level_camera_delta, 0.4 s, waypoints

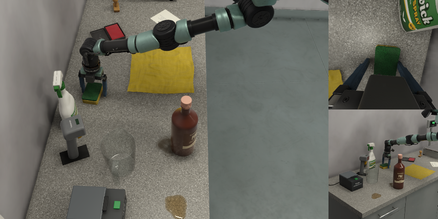R -288 1194 990, -7 100 -2, -99 -7 15, 80. Camera 1217, 0 80 60, 100 0 0

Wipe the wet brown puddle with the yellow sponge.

R500500500500500500460
